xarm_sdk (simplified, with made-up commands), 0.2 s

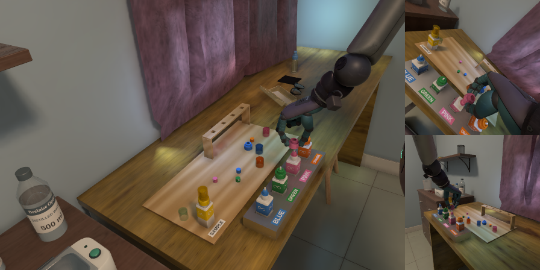R 405 -42 143, 0 0 -100, 97 23 0, 20, tips 15 28 125, 24 62 125, 7 62 126, -10 43 56, -22 42 51. Base. Camera 157 647 635, 54 -65 -54, -81 -59 -9
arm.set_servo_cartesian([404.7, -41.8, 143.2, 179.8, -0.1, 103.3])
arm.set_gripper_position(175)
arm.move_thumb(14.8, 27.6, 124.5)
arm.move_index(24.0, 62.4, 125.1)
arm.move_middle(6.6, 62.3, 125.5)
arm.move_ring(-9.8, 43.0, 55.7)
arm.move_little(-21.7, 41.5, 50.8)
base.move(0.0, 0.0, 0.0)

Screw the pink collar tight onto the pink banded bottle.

arm.set_servo_cartesian([401.8, -45.9, 141.6, 180.2, -0.4, 104.4])
arm.set_gripper_position(45)
arm.move_thumb(15.2, 40.6, 121.3)
arm.move_index(23.1, 57.6, 124.2)
arm.move_middle(6.1, 55.1, 122.9)
arm.move_ring(-9.9, 42.5, 55.9)
arm.move_little(-21.1, 41.1, 51.2)
base.move(0.1, 0.0, 0.0)
